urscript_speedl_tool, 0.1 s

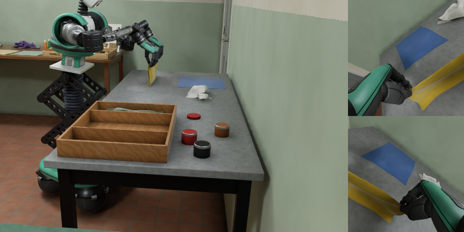R -121 363 2022, -3 100 6, 100 3 -7, 0, tips 16 40 125, 22 52 126, 4 50 124, -13 47 122, -28 49 109. L -103 363 2258, -5 100 -6, -100 -4 8, 0, tips 16 -39 125, 22 -51 126, 5 -49 125, -12 -47 121, -28 -49 109. Base. Camera 1325, 1 32 95, 100 -3 0

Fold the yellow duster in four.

speedl(in_tool([-0.001, 0.079, 0.071, 0.09, 0.00, 0.00]), a=5) # right
rq_move(255) # right
set_thumb([0.000, 0.000, 0.000]) # right
set_index([0.000, 0.000, 0.000]) # right
set_middle([0.000, 0.000, 0.000]) # right
set_ring([0.000, 0.000, 0.000]) # right
set_little([0.000, 0.000, 0.000]) # right
speedl(in_tool([-0.004, -0.085, 0.070, -0.06, 0.01, -0.01]), a=5) # left
rq_move(255) # left
set_thumb([0.000, 0.000, 0.000]) # left
set_index([0.000, 0.000, 0.000]) # left
set_middle([0.000, 0.000, 0.000]) # left
set_ring([0.000, 0.000, 0.000]) # left
set_little([0.000, 0.000, 0.000]) # left
set_base([0.000, 0.000, 0.00])
